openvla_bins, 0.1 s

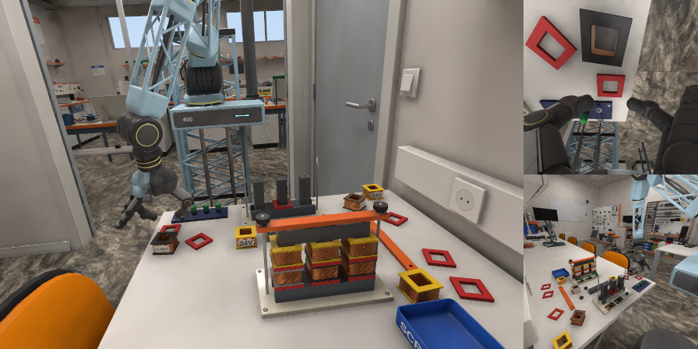R -281 124 812, 4 83 56, -100 8 -5, 52, tips 0 -39 162, 30 123 159, 0 37 164, -30 124 157. Camera 430, -6 -94 -34

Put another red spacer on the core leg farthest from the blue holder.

128 131 129 128 128 128 88 128 128 128 128 128 128 128 128 128 128 128 128
